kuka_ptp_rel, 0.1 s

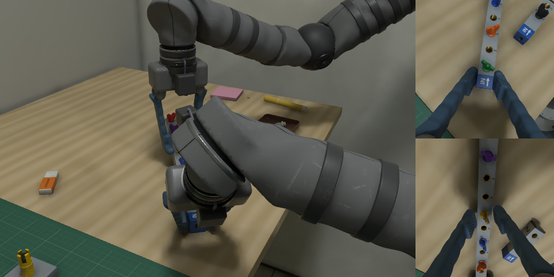R joints 49 10 -27 71 151 145 -139, 631 -177 845, 0 0 -100, -97 -25 0, 29. L joints 45 13 -35 68 95 -101 -29, 624 24 820, 2 -58 -81, -100 -4 0, 24. Camera 686 507 1207, -14 -88 -46, -99 15 1

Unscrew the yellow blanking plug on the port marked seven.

R: PTP_REL {A1 -0.52, A2 -1.39, A3 2.41, A4 -0.01, A5 -4.11, A6 1.51, A7 8.81}
L: GRIP(0.0)
